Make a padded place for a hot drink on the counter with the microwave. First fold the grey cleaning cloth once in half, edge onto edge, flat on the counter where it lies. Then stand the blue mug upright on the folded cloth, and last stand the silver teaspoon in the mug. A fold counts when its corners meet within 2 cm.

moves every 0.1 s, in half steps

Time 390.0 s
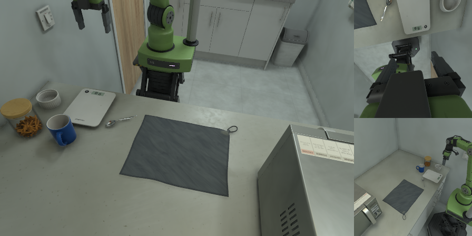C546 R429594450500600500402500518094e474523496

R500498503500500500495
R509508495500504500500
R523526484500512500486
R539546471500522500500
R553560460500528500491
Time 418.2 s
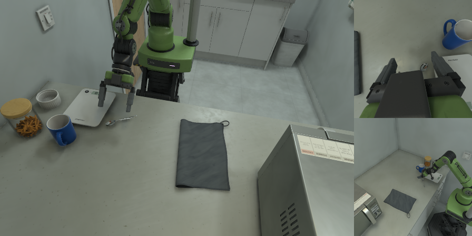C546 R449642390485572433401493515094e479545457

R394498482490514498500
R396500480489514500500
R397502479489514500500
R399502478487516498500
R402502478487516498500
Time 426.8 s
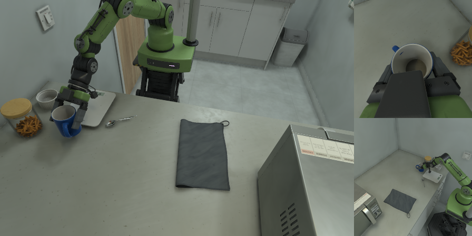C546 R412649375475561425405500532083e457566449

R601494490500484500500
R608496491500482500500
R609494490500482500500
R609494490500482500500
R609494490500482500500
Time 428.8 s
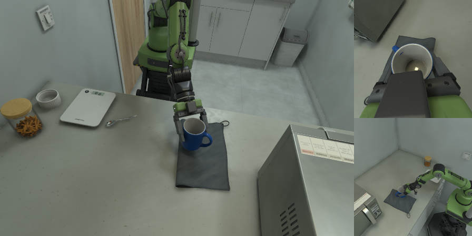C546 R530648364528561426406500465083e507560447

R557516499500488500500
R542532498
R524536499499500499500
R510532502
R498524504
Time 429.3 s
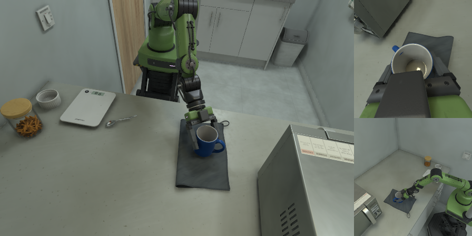C546 R540656363531561428408500460083e512568444

R496518504500500500511
hold
hold
hold
hold
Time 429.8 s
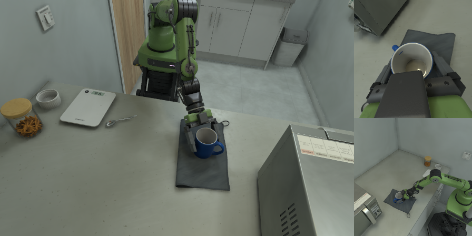C546 R540659363531561428408500460094e512570444

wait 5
R497498503
hold
R497496503
hold
hold
R494476514
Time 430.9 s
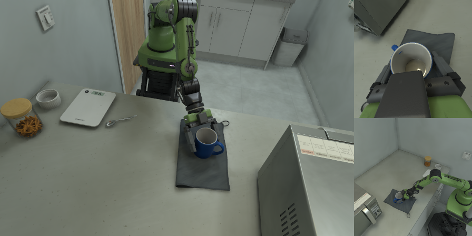C546 R539659363531561428408500460094e512570444

R489454527
R483434538e496438531
R479426542500502500492
R465432542501510499500
R448446541504520499473
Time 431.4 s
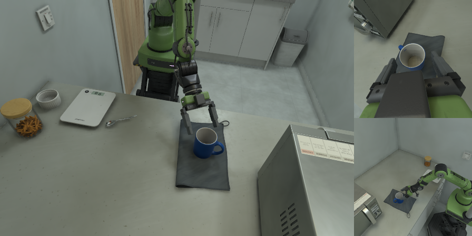C546 R534643372529561427407500463094e510553452

R423468540509536497500
R403484540510550496460
R394494540510556496464
R393496541511558497465
R398500544513558496500
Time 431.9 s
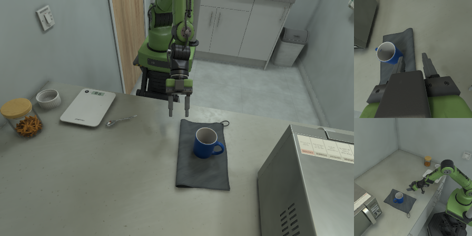C546 R510639383499568426400505506040e510544461

R403506548513558496500
R405512551511558497500
R414518554511558497500
R421524556511558497500
R425528555511558497500
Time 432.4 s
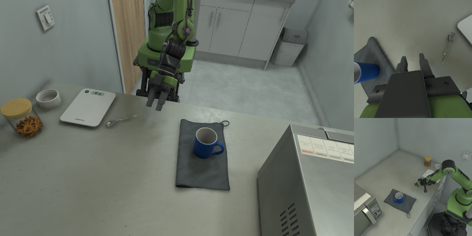C546 R486643396466576444417505556034e512543462

R431532549510554496500e510524479
R434538546509548497500e505530473
R432548542507538499500
R434556538506528497500
R447546528504518499500
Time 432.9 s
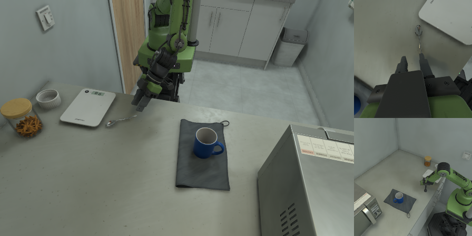C546 R468655408450580467447501584034e511551454

R466532519503512500500
R483516511
hold
hold
hold
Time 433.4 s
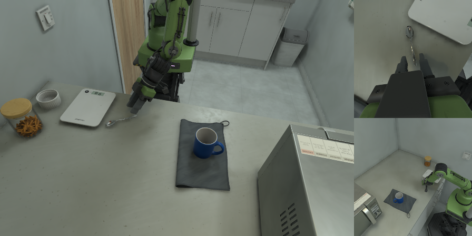C546 R463660410448580471451500587034e509555451

R487514495500500497500
R480530491500498497500
R482534492
R487528495
R493524498
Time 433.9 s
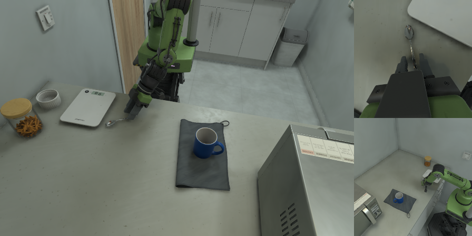C546 R460668408449581471450500587034e507561446

R496520501
R496510501
hold
R499500501500500500466
hold
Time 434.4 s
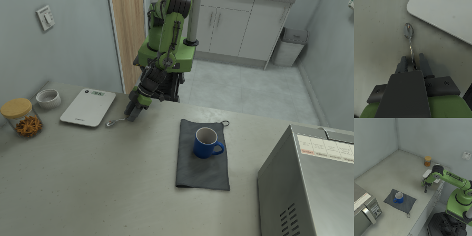C546 R460670408449581471450500587034e507563445

hold
hold
hold
hold
R499498501
R500486500
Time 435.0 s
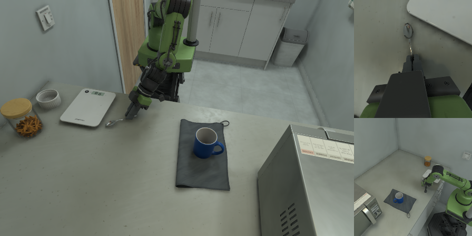C546 R460670408449581471450500587007e507564445

R504470499
R507458499
R507454499
R504460499
R501472499
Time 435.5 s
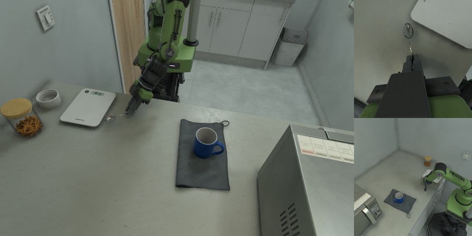C546 R461661407449581471450500587007e507556450

R501484499
hold
hold
hold
R513480496499504493500
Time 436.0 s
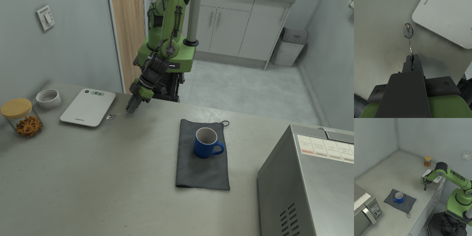C546 R462659407449581471450500587007e507555450

R527458488499508484500
R543438481502512476500
R554424476504514472500
R562418472501516469500
R566420471501516466500
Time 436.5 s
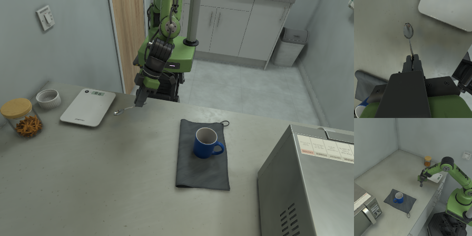C546 R474643401465591476462509592007e502543459

R570424466502518465500
R576430464502520462500
R582442461501522455500
R584450461503526448500
R586456460501528443500
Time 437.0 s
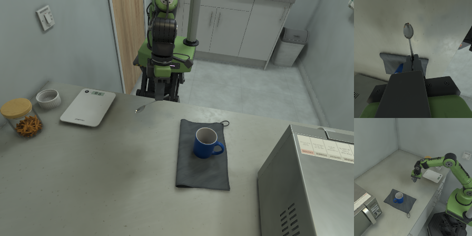C546 R496625391498598483487517598007e493540460

R586462460501528443500
R584470461503528442500
R583474460503528442500
R585478456501526449500
R588482453501522458500
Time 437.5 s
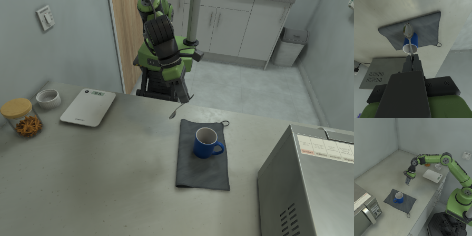C546 R519617379541589480520513597007e480550452

R590488453501518466500
R587492456501516472500
R570496464499512479500
R546500476499508484500
R523500489499504490500
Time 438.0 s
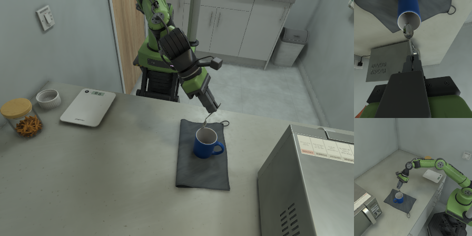C546 R539616368558577475534505594007e484561444

hold
hold
hold
R497518503
R497540503
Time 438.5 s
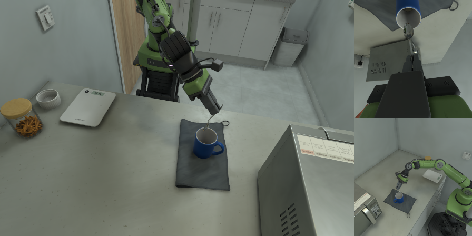C546 R540617368559576474534505594007e484562444

R499556501
R499562501
R498564504
R498562504
R497548503
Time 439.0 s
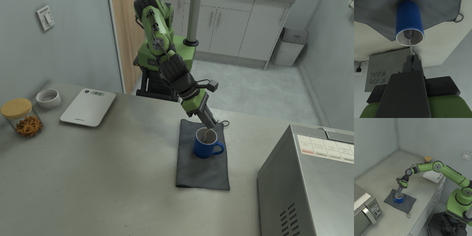C546 R540635367559576474534505594007e483569440

R498536504
R497526503
R497522503
R497518503
R498516504500500500523
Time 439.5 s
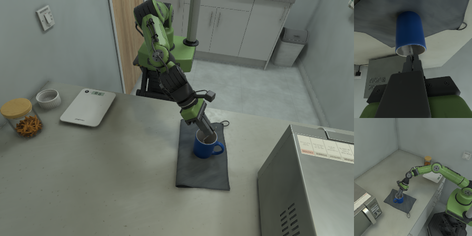C546 R540643368559576474534505594007e483574439

R500508503
hold
hold
R497496503
hold
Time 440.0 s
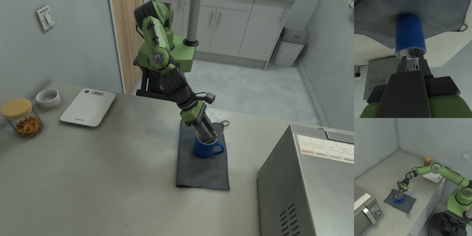C546 R540645368559576475534505594030e483574439

hold
hold
R487480507500500500504
R478462512500500500509
R471448519
R468444525500500500527
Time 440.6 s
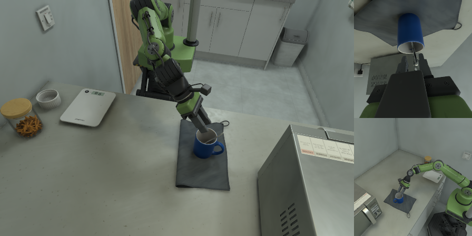C546 R536637370559576474534505594038e479569441

R468440536e479442531
R466436546500500500528
R466436551
R470442550500500500509
R476456539
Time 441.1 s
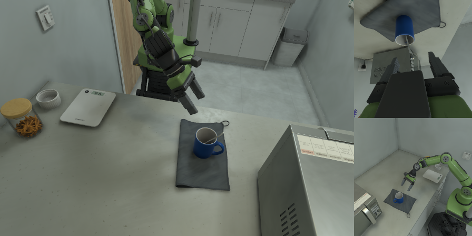C546 R527621382559576473535506593080e473551452

R485470528501498499500
R493484515
hold
hold
hold
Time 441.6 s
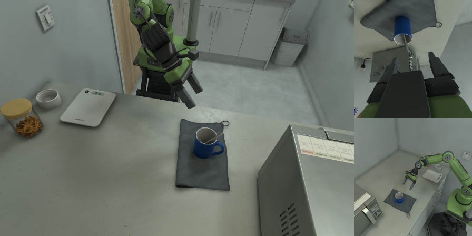C546 R526619384559576475534505594080e471548455

hold
hold
hold
hold
hold
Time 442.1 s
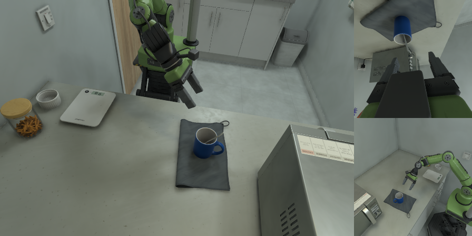C546 R526619384559576475534505594080e471548455

done
